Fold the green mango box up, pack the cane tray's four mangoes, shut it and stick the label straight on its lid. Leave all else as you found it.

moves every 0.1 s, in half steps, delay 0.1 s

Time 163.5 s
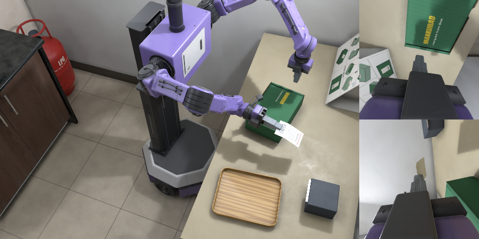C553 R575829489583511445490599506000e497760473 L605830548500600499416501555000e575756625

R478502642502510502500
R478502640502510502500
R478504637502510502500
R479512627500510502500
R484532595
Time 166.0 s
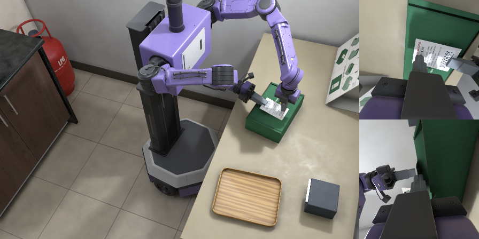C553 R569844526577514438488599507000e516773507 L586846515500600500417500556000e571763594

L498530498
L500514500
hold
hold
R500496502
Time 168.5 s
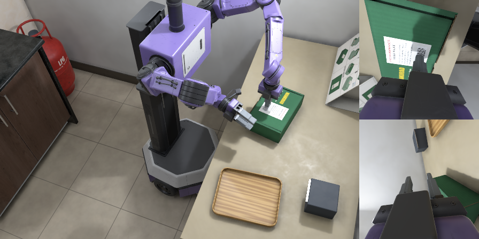C553 R548829486575524439480597513040e488752468 L569847526501600500417501556000e572757603

hold
L500514500500500500500
hold
hold
hold
hold
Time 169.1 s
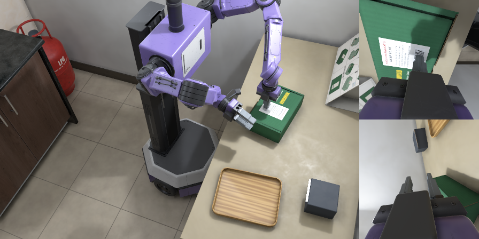C553 R548829486575524439480597513040e488752468 L569848526501600499417502556000e572757602

hold
R502502496
hold
R504502496
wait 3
L502474502
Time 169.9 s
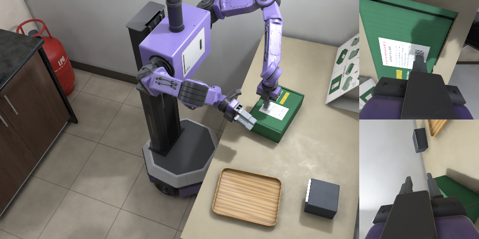C553 R549829486575524439480597513040e488753468 L569848526501600499417501556000e572757602

L503438508
L509416531500494500500e495456550
L512420560500490500510e499458572
L517440586500484500509e501466593
L526454603500482502518e497472606
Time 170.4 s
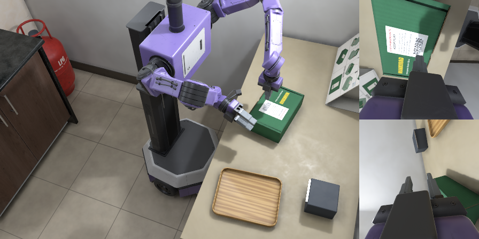C553 R549829486575524439480597513040e488752468 L572833536501600499414502550008e572750613

L529464613502480502500e494480616
L528466617502480502511e488488619
L526468617502480500500e484496621
L528468617502480500510
L528468617502480500500
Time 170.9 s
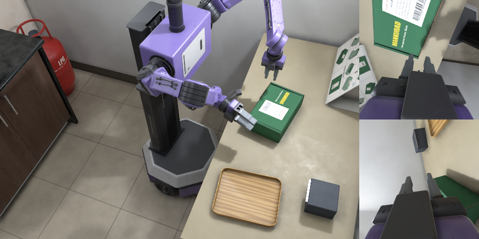C553 R549829486575524439480597513040e488752468 L578826560501600499407501537039e569747639

L528468617502478500521
L528468617502478500500e462532617
L525468611502480500500
L518478580
hold
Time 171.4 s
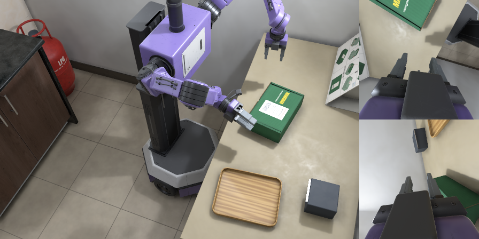C553 R549830486575524439480597513040e488752468 L583820581501600498403501525060e562754662

hold
L502500502502498500500
L500500500
hold
hold
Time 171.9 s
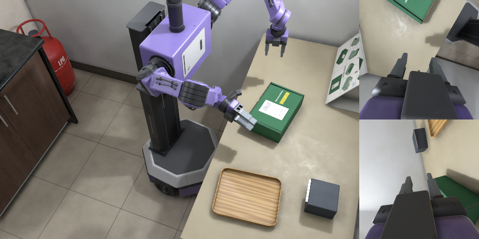C553 R549830486575524439480597513040e488752468 L583820583501600499403501524060e561754664

hold
hold
hold
hold
hold
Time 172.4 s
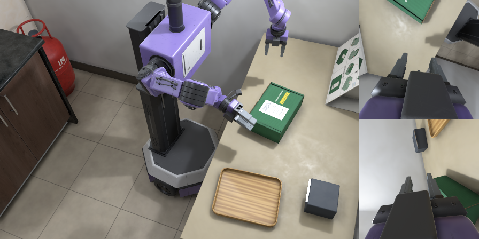C553 R549830486575524439480597513040e488752468 L583820583501600499403501524060e561754664

hold
hold
hold
hold
hold
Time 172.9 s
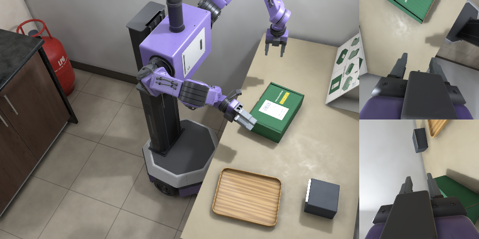C553 R549830486575524439480597513040e488752468 L583820583501600499403501524060e561754664

done
